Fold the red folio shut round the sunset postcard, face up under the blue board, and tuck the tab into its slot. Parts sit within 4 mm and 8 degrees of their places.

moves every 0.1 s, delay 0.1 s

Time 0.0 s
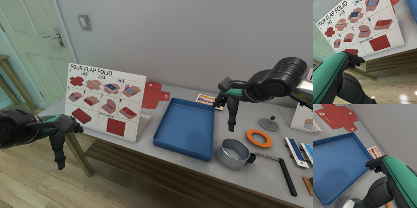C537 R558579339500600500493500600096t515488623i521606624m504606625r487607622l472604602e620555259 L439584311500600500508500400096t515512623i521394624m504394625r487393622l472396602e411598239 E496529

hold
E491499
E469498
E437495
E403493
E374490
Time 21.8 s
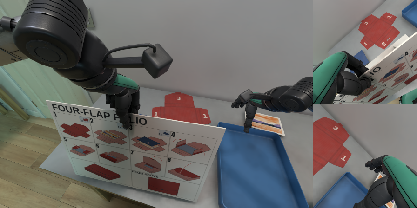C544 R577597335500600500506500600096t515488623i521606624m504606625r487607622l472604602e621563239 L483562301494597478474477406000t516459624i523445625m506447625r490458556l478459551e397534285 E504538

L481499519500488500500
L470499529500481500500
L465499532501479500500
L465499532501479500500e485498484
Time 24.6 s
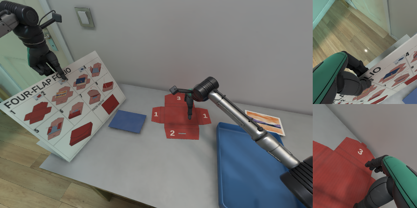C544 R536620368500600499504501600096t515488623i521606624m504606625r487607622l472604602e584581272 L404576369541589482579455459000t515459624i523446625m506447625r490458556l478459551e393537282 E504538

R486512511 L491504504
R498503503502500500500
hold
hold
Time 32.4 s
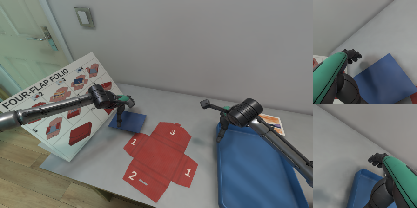C544 R569617338500600499543501590096t515473615i521620615m504620616r487621613l472617593e604585245 L462623362501600500475500403096t515528614i521380616m504380617r487379613l472384593e395556279 E504538

R554499515500499500500
R554499515500498500500 Lt500499501
R554499516e513484498
R554500516501499499500
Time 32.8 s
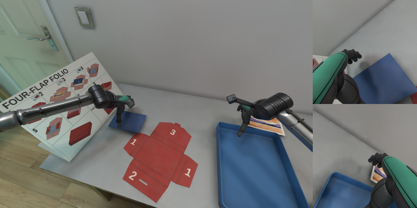C544 R591617344499600499541501591096t516474615i521620615m504620616r487621613l472617593e611579242 L462623362500600500475500403096t515527614i521380616m504380617r487379613l472384593e395556279 E504538

R554500516501499499500
R554502515501498500500
R554504515501498500500
R551513514
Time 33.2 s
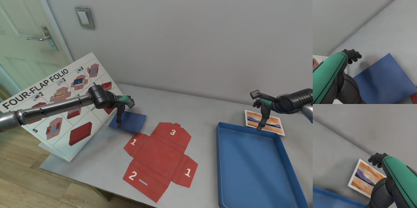C544 R613617351500600499539501592096t516474615i521620615m504620616r487621613l472617593e614574244 L462623362500600500475500403096t515526615i521380616m504380617r487379613l472384593e395556280 E504538

R544520512500499499500
R526517507
R509508503
hold
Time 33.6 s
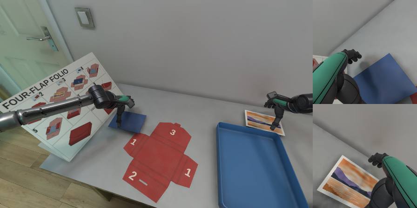C544 R631623356500600499537501593096t515474615i521620615m504620616r487621613l472617593e612573249 L462623362500600500475500403096t515526615i521380616m504380617r487379613l472384593e395556279 E504538

hold
hold
R500500500
R502501503t500502502i500501500r500497502l500498502 L500505500
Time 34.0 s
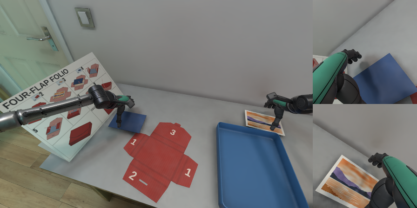C544 R631624356500600500537500593096t515474615i521620615m504620616r487621613l472617593e612573249 L462623362500600500475500403096t515526615i521380616m504380617r487379613l472384593e396556280 E504538

R504502508501499500500t500501501 L500515499
R504510510i500499501m500498501 L501522499
R503523506m500500501 L501523499
R501530501m500500501 L500520500
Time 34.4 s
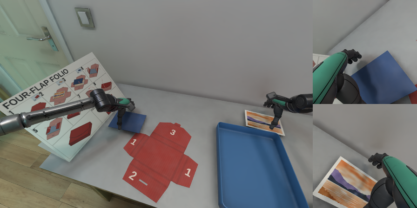C544 R632625359500600500536500593096t515475616i521620615m504620617r488618615l472615594e611574252 L462628362500600500475500403096t515526615i521380616m504380617r487379613l472384593e397558280 E504538

R500528499500500500500t500501501 L500518499
R499519500i500499501m500499500 L500512500
R500509500i500498502m500497502
Ri500499500m500498500 L500501500
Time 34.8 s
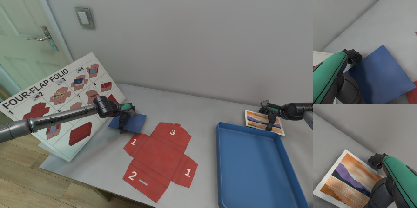C544 R632636359500600500536500593096t515476616i521619616m504620617r488618615l472615594e607577254 L462636362500600500474500403096t515526615i521381616m504380617r487379613l472384593e398561280 E504538

R500499500i500498501m500498501
Ri500499500
hold
Rt500501501i500498502m500498502r500497502l500497502 Lt500497501i500504502m500503502r500503502l500503503
Rt500508504i500492505m500493505r500492505l500492506 Lt500491505i500509506m500509506r500509506l500508507
Rt500512506i500488507m500488506r500488506l500489508 Lt500488507i500512508m500512508r500512508l500511508
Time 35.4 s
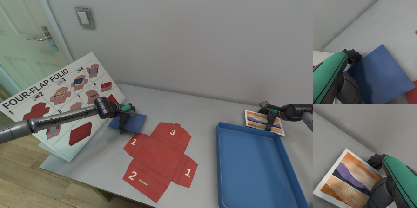C544 R632637359500600500536500593096t515477617i521616618m504617619r488618615l472614595e607577254 L462636362500600500475500403096t515526615i521381616m504380617r487380613l472384594e398562280 E504538

Ri500493504r500490505l500495504 Lt500490506i500512507m500513506r500512506l500510507
Rt500500501i500499500m500493503r500496502l500496503 Lt500495503i500506503m500508503r500506503
Rt500495497m500494502r500502499 Lt500502499m500503501r500506501l500503502
Rt500506502i500494503m500500499r500501500l500496502 Lt500491503r500499500l500502501
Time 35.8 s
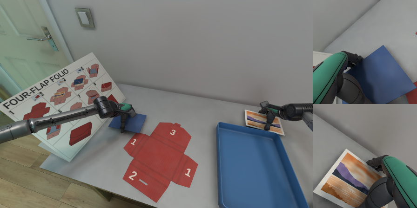C544 R632636360500600501536499593096t515481620i521611622m504609624r487608621l472605602e607577254 L462635362501600501474501403096t515519620i521390622m504391624r487392621l472396602e398561280 E504538

Rm500500499
Rt500509503i500497501 Lr500501500
R500500499t500507502r500499500 L500501499m500500499r500501500
R500498500 L500498500
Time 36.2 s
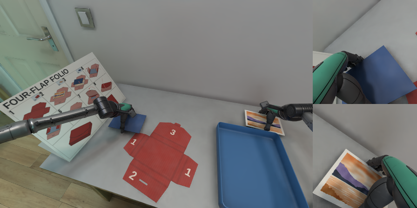C544 R632636359500600501536499593096t515481620i521610622m504610623r487609621l472601604e607577254 L462635362501600501475501403096t515519620i521390622m504390624r487392621l472398604e398561280 E504538

R500495500t500503501i500494503m500499501r500498501 L500496500m500502500r500498500e499494503
R500493500 L500493500
R500491500 L500491499r500501500
R500489500 L500489499
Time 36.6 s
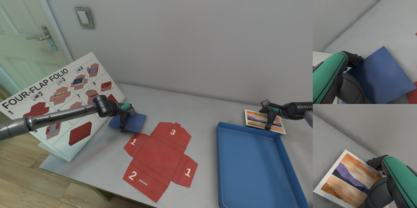C544 R632635359500600500536500593096t516483621i521611622m504609624r487609621l472601604e608576253 L462634361500600500474500403096t515518621i521390622m504391624r487390621l472398604e398559280 E504538

R500484500t499504501r500497501 L500488500
R500480499 L500486500r500499500
R500472500 L500487500
R500469499t498503501i500499500m500498500 L500489500
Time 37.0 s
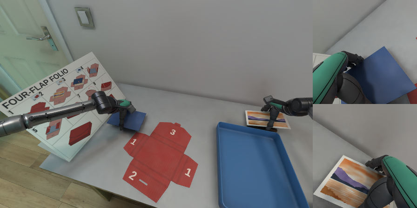C544 R632629359500600500536500593096t516483621i521607624m504610624r487609621l472601604e609575252 L462629361500600500475500403096t515518621i521390622m504391624r487391620l472398604e397558280 E504538

R501477500m500497501
R500491500i500501500 Lr500501500
Rm500498500
hold
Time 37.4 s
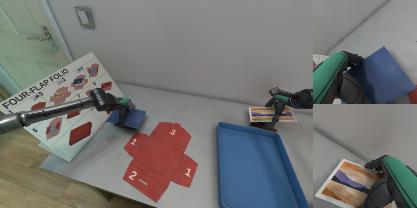C544 R632620359500600500536500593096t515484621i521602625m504610624r487609621l472601604e611573252 L462626362500600500475500403096t515518621i521390622m504391624r487390620l472398603e396557280 E504538

R500502500
R499511499
R499520498
R499523498
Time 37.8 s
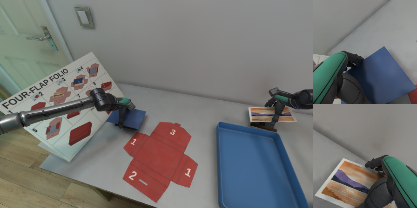C544 R632622359500600500536500593096t515484621i521604625m504610623r487609621l472601604e611573252 L462626362500600500475500403096t515518621i521390622m504391624r487391620l472398603e396557280 E504538

R500518499
R500515499
R500514499
R499514500
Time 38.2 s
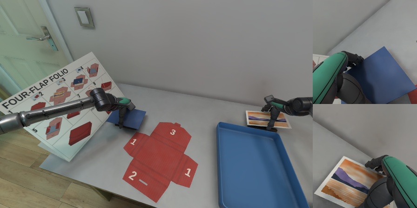C544 R632630358500600500536500593096t515484621i521605624m504610623r487609621l472601604e609575252 L462626361500600500475500403096t515518621i521390622m504391624r487391620l472398603e396557280 E504538

R500513500t501502500i500499500l500502499
R500508500t501501500
Rt501501501i500499501m500499501
R500501500t500501501
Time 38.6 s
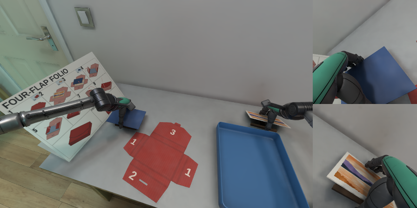C544 R632635358500600500536500593096t515487622i521604624m504608624r487606622l472603603e608577253 L462626361500600500475500403096t515518621i521390622m504391624r487391620l472398603e396557280 E504538

hold
Rl500497502
Rm500499500l501496502
Rt500498499i500502499m500502499r500503498l500501500 L500499500
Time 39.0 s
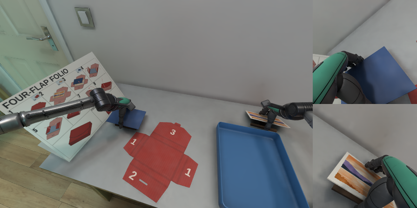C544 R632635359500600501536499593096t515488623i521604625m504607625r487606622l472603603e608577253 L462626362500600500475500403096t515518621i521390622m504391624r487391620l472398603e396557280 E504538

Rt498493497i500511495m500507497r500508496l500508495
Rt499490495i500508496m500510495r500509495l500511493
Ri500512493r500508495
Ri500511492m500504497l500506495
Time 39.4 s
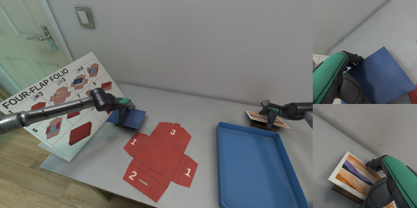C544 R632635358500600501536499593096t514482620i521608623m504613622r487613619l472608600e608577253 L462626361500600500475500403096t515518621i521390622m504391624r487391620l472398603e396557280 E504538

hold
Ri500503498
Rt501500500i500499501
hold
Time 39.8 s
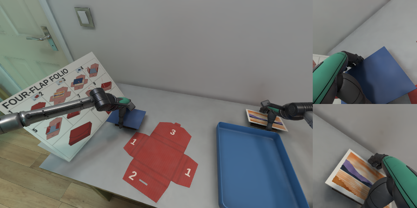C544 R632635358500600500536500593096t514478618i521618616m504617619r487617615l472614595e608577253 L462626361500600500475500403096t515518621i521390622m504391624r487391620l472398603e396557280 E504538

hold
hold
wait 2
R500494499t498496498i500503498m500503498r500504497l500503497
R501488500500499500500
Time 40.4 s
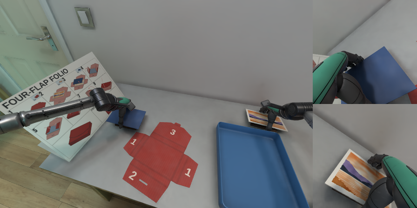C544 R632635358500600500536500593096t515477618i521617617m504617619r487617615l472614595e608577253 L462626361500600500475500403096t515518621i521390622m504391624r487391620l472398603e396557280 E504538

R506484505t499497498m500503498r500503498
R510485509l500501500
R508491507t502500499
R503496503
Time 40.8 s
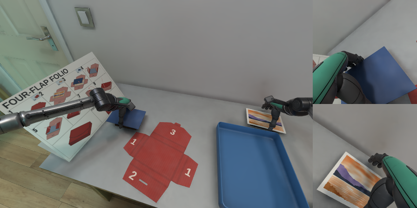C544 R634630360500600500535500594096t514474615i521619616m504620617r487621613l472617592e608575255 L462626362500600500475500403096t515518621i521390622m504391624r487391620l472398603e396557280 E504538

hold
hold
R500508500500501500500
R501516500
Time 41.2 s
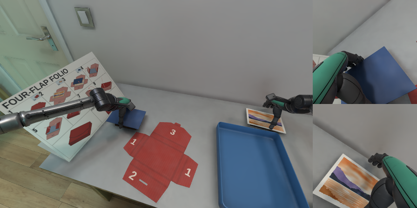C544 R635629361500600500535500594096t515474615i521620616m504621617r487621613l472617593e608574256 L462626361500600500475500403096t515518621i521390622m504391624r487391620l472398603e396557280 E504538

R500520500499501501500
R500517500 Lt501493502
R500510500500500500500
hold
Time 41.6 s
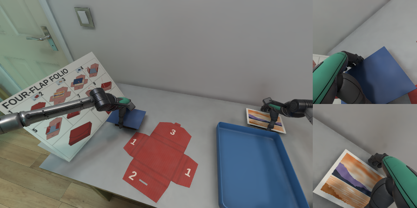C544 R635636361499600499536501593096t515474615i521620616m504621617r487621613l472617593e606576257 L462626361500600500475500403096t515518621i521390622m504391624r487391620l472398603e396557280 E504538

hold
R500499500
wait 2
Rt500504503i500494504m500494504r500495504l500495504 Lt499495502
Rt500511506i500489507m500488507r500489507l500490508
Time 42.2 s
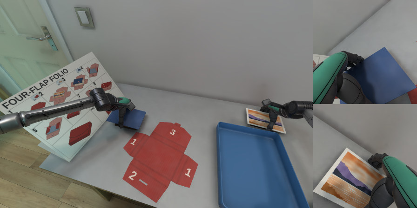C544 R635637361499600499536501593096t515474615i521619616m504620617r487621613l472617593e606576258 L462626361500600500475500403096t516517621i521390622m504391624r487390620l472398603e396557280 E504538

Rt500511507i500488508m500488508r500488508l500489508
Rt500508505i500489506m500488505r500489505
Rt500499500i500499500m500493503r500495502l500496503 L500500500
Rt500497498i500496502m500498500r500499500l500496502
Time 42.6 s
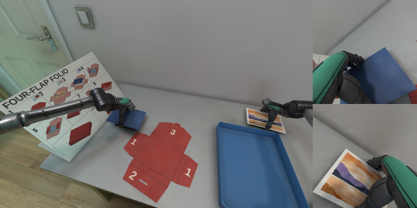C544 R635636362500600500536500593096t515481620i521611622m504610624r487608621l472605601e606576258 L462626362500600500475500403096t515518621i521390623m504391624r487391620l472398603e396557280 E504538

Rt500510504i500496502r500501500l500497502
Rt500512505
hold
Rr500499500
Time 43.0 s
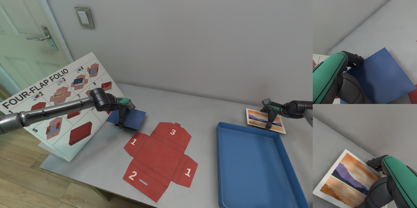C544 R635636361500600500536500593096t515480620i521610623m504610624r487609621l472602603e606576257 L462626362500600500475500403096t515518621i521390623m504391624r487391620l472398603e396557280 E504538

hold
R500502500
R500501500
hold
R500501500
R500500500
R500499500
R500496500
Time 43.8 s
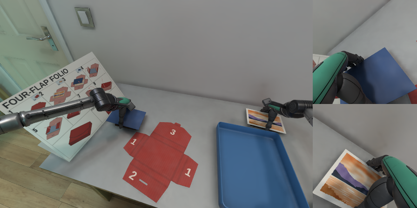C544 R635635361500600500536500593096t515481620i521610622m504609624r487608621l472602603e606576258 L462626362500600500475500403096t515518621i521390623m504391624r487391620l472398603e396557280 E504538

R500493500 Lt499493502i500503501
R500491499e505495498
R500489499
R500487499t500506502m500499500r500501500
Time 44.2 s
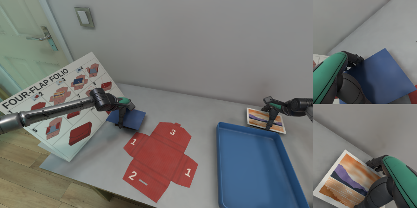C544 R635633361500600499536501593096t515486622i521607624m504609624r487608621l472602603e607575257 L462626362500600500475500403096t515518621i521391623m504391624r487391620l472398603e396557280 E504538

R500490500i500499500m500498501l500501499
Rt500501500
R500498500t500499500i501500500m500496501r500496501
R500499500
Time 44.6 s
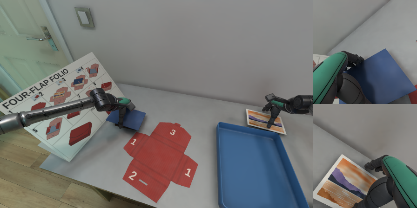C544 R635630361499600499536501593096t515491624i521601626m504608625r487609621l472603603e608574256 L462626362500600500475500403096t515518621i521391623m504391624r487391620l472398603e396557280 E504538

Ri500503499
R500500499501500500500t500495498i500507497m500504499r500504499l500504498 L500504500
R499500496503500499500t500490495i500515493m500510496r500510495l500509494 L500514500
R499500495503500499500t500487493i500516492m500514493l500512491 L500519499
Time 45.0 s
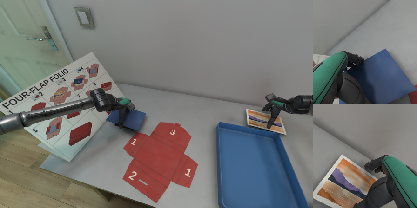C544 R635630361500600500536500593096t515487623i521603625m504607624r487608621l471606601e608574256 L462627362500600500475500403096t515518621i521391623m504391624r487391620l472398603e396557280 E504538

R499500496502500499500t499489494i500514493r500508495 L500517499
Rt500494496i500510494r500507496 L500510500
Ri500508494
Ri500507495 L500501500
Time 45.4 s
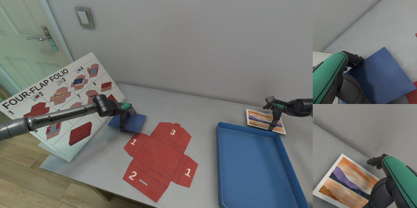C544 R635630360501600503536497593096t515475616i521616620m504619618r487619615l472614595e609575253 L462634362500600500475500403096t515518621i521391623m504391624r487391620l472398603e398560280 E504538

hold
hold
R500501500i501504497 Lt501494502
R500506500i501504497 Lt500497501i500501500m500501500
